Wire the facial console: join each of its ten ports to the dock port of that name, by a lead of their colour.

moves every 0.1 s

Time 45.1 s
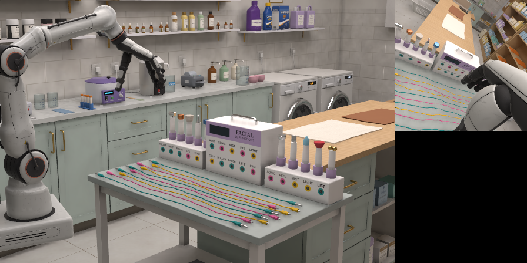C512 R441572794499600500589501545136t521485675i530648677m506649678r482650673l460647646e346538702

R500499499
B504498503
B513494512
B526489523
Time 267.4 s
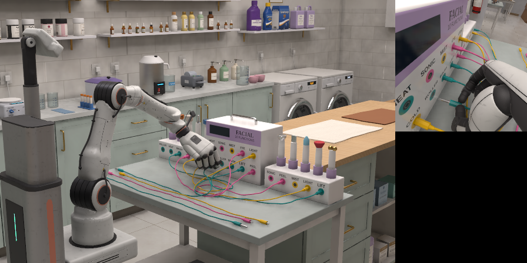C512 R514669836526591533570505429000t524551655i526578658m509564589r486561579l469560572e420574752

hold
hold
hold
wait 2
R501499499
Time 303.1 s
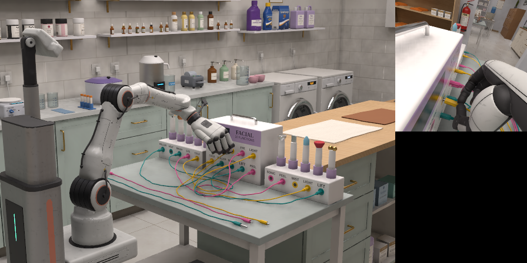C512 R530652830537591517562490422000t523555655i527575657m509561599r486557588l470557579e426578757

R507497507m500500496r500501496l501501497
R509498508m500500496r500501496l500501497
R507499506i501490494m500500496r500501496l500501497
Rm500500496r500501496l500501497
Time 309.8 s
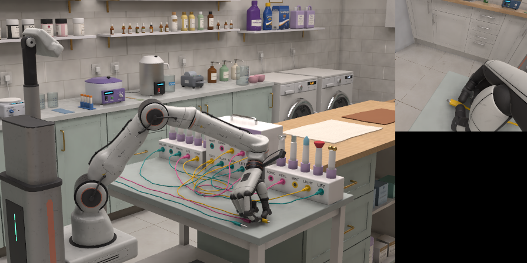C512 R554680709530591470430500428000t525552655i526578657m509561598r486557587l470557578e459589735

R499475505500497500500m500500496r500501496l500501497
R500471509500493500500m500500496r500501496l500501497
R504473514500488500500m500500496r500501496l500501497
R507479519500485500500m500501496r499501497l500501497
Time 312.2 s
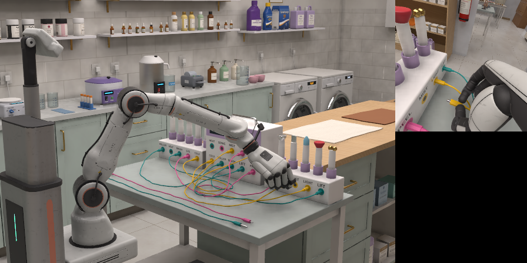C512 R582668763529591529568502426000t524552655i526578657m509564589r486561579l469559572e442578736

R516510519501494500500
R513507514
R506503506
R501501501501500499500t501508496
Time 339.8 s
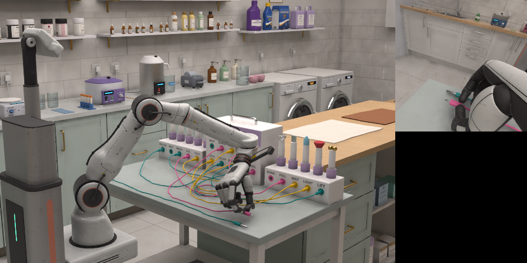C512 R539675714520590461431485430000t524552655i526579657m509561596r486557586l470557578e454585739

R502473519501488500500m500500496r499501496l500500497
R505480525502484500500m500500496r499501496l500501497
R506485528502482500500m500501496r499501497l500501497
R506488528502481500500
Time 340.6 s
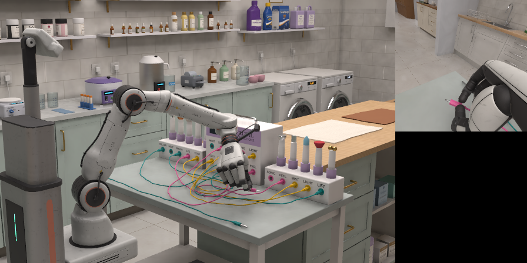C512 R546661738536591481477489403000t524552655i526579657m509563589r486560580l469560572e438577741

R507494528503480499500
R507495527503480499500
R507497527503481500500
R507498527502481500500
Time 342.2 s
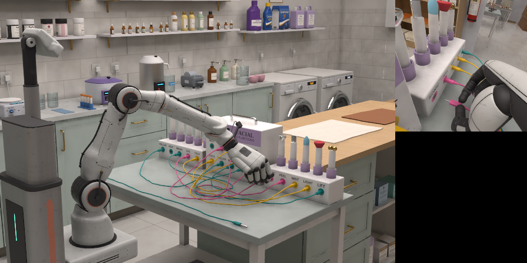C512 R564671789529591529570500429000t524552655i526579657m509563589r485561579l469560572e434575742

R507503506501500499500
hold
hold
hold
R500500499
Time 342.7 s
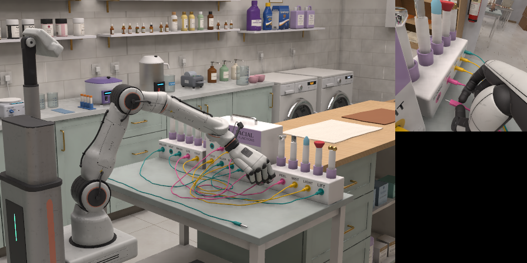C512 R565671790530591530570500429000t524552655i526579657m509563589r485561579l469560572e436576743

hold
hold
R500499498
hold
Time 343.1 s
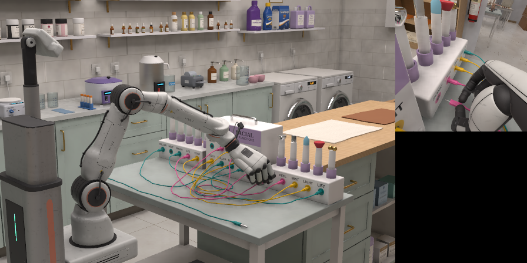C512 R566672789530591530570500429000t524552655i526579657m509563589r485561579l469560572e436576743

R499499499
hold
hold
R501498503500499500500
R503496506500498500500
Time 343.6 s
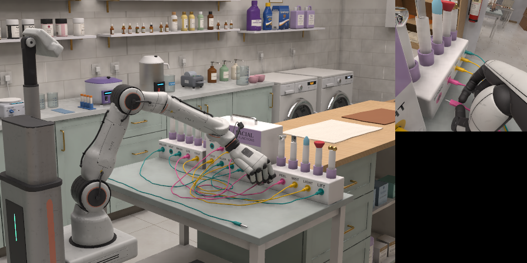C512 R566671790530591530571500430000t524552655i526579657m509563589r485561579l469560572e436577743

R503497506
R503498504
R502499503
R502498502
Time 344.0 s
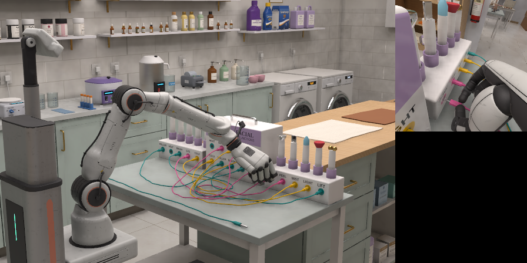C512 R567671792529591530571500430000t524552655i526579657m509563589r485561579l469560572e438577744

R502498502
R503499503
R504500504
R504499504
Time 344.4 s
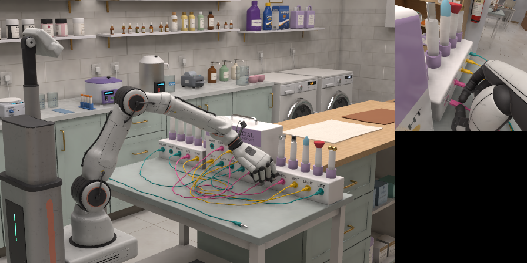C512 R569671793529591530571500430000t524552655i526579657m509563589r485561579l469560572e439578745

R502498503
hold
hold
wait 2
R499499499t501506497i501494497
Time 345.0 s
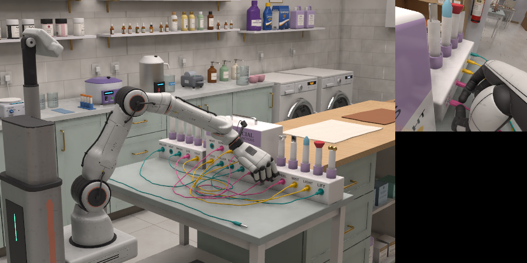C512 R569671794530591530571500430000t524552655i526579657m509563589r485561579l469560572e440579745

R498499498t500501500i500499500
Rt500499500i500501500
R498499498t500498500i500502500
Rt500497500i500503500
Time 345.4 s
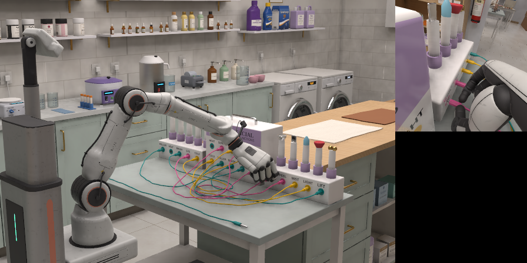C512 R569671794530591530572500430000t524550655i526580657m509563589r485561579l469560572e439578745

R499499499t500495500i499507500m500499505r500498503l501498503
R496501496t500495500i499507500m500498510r500499505l500498505
R492502493t500505500i500496500m500499515r501497514l501496512
R492502493t500508500i500495500
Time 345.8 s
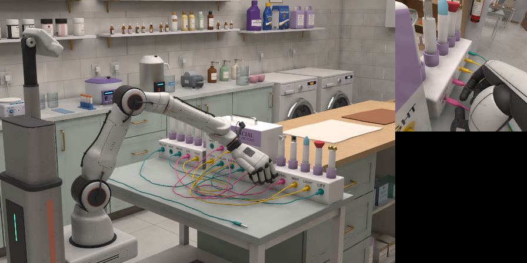C512 R567672792530591530572500430001t524550655i525583657m509561602r486558590l469555582e438578744

R495502494i501494500l501499506
Rt500504500i501494500
Rt500503500
Ri501494499
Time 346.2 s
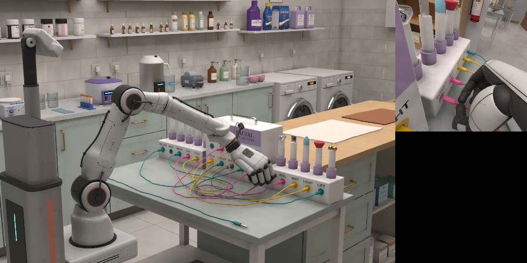C512 R566672791530591530572500430000t524555655i526577658m509562605r486557594l470555585e437577743

Rt500504499i500499499
Rt500505499
R499499500t500505499
R501498502t500505499
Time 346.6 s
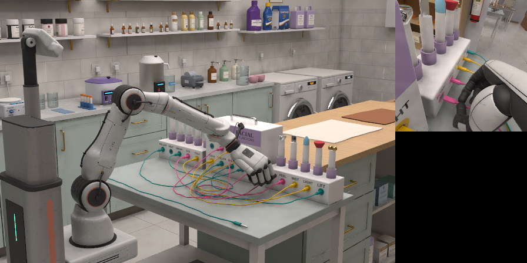C512 R566672791530591530571500430000t524558655i526578658m509562605r486557594l470555585e437577743

R503498504t500501499i500498499
R505498506t502503498i501495498m500500498r499500498l501500499
R506498508t503504497i501494497m500500496r499500496l501501497
R506499508m500499495r500500496l501500496
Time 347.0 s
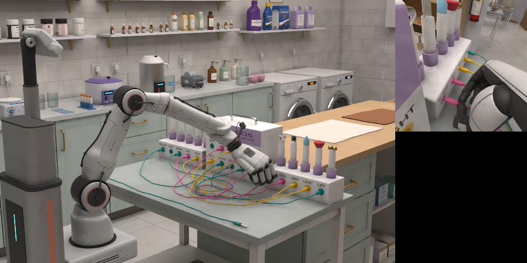C512 R568672792529591530571500429000t523557655i526577657m509562603r486557591l470556582e438578744

R507498510i501495498m500500495r500500496l500501497
R507498511r500501497l500501497
Rt502506498i501494498m500500497r500501497l500501497
Rm500500497r500501497l500501497
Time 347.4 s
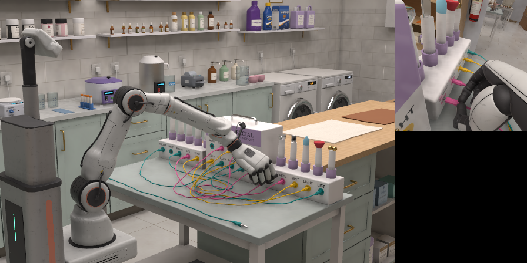C512 R568672792530591530570500429000t523557654i526578657m510562598r486558587l469557578e439578745

Rt502507497i501493497m500500496r500501497
R506498510
R501498505t502508496i501492496m500501497r500501497l501501498
R497497500
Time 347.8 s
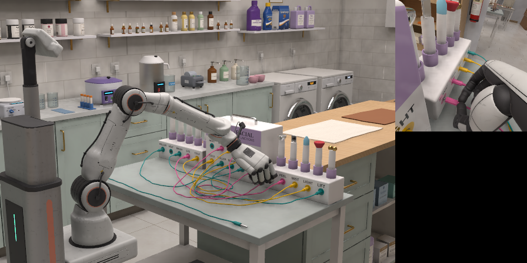C512 R567672792530590530571500430000t524557654i526578657m510563593r486559584l469558576e438578744

R496498499t502509496i502490496m500501497r499501497l500501497
hold
R499500501i502490495m500500497r500501497
R501500502
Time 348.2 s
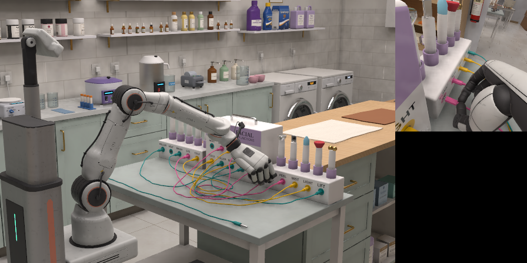C512 R567672792530591530571500430000t524557655i526577658m510564590r486560581l469559573e438577744

R502499503
R502498504
R503499505t502510495r499501499l500501499
R504499506
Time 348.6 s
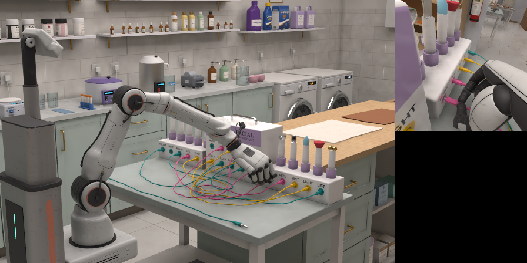C512 R567672792530591530571500429000t523558655i526577657m510563590r486561580l468560573e438578744

R504499507
R505498508
R506498509
R506500510
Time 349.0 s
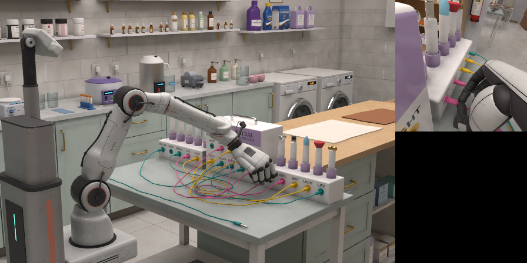C512 R568671793530591530571500429000t523557655i526578657m510563590r485561579l468560572e439578745

hold
hold
R501501502t502507496i502492496m499500501r500500501l501499501
R497501498t501498498i500500498m499499506r501497504l500500503
R496501497t501488502i499510499m500498512r500499507l502495507
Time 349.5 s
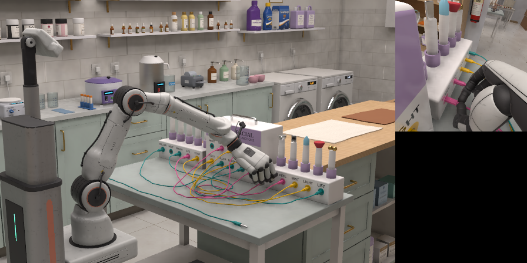C512 R568672793530590530571500430000t524557654i526578657m509563592r486560581l468559574e438578745

R496499496t500485501i498513500m500499509r500498508l502496510
R494490494t500488501i498512501
R491482490500501500500i499505500m500500503r500500503l500500505
R487477483500504500500i500501500m500500503r500500503
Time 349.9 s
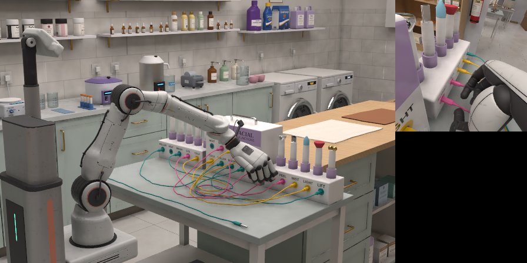C512 R565668791530590530571500430012t524543655i524592657m509562601r486558590l470555584e435576743

R485478476500508500500m500500503r500500503
R484485472500514500500m500500503
R485494469500518501500r500499502
R486499469500519501500
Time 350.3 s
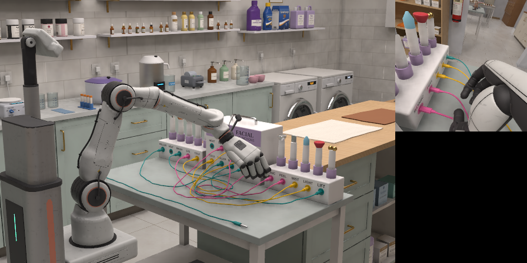C512 R559662779535590525557500418013t524542655i525592657m509561605r486558593l469555585e429573739

R487501469499519501500
R487501470499519500500
R486501469499519500500
R487501469499519501500
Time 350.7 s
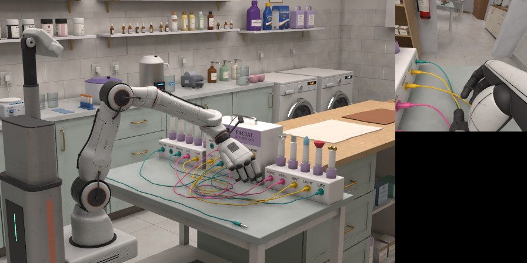C512 R554662765541590514532500405013t524542655i525592657m509561605r486557593l469555585e427573738

R487501469500519501500
R487501469500520501500
R487501469499520500500
R488502470499519500500
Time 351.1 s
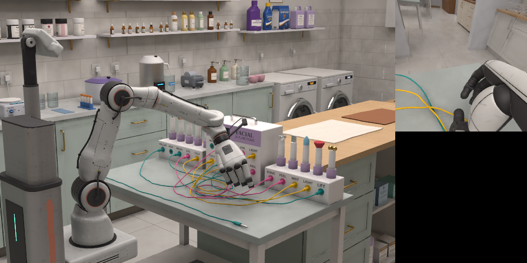C512 R548662752543590502504501400013t524542655i525592657m509561605r486557593l469555585e428573737

R488502469499519501500
R488501469500519501500
R487501469500520500500
R487501469499520500500
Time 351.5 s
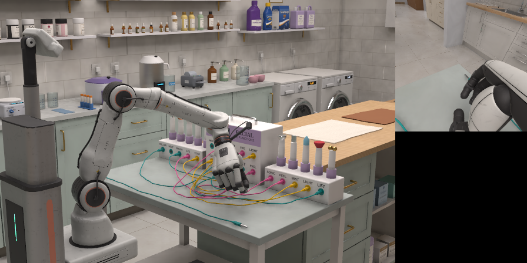C512 R543663738542590491476501403013t524542655i525592657m509561605r486557593l469555585e430573736

R488501469499519501500
R488501469500519501500
R488501468500520500500
R488502469499519500500
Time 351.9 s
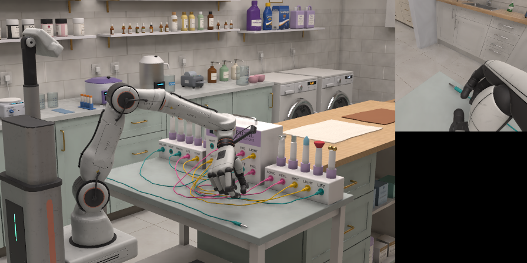C512 R537663724537591479450501414013t524542655i525592657m509561605r486557593l469555585e434574735

R490505470499518501500
R494512472499516501500
R497518474500513500500
R500519482500507500500
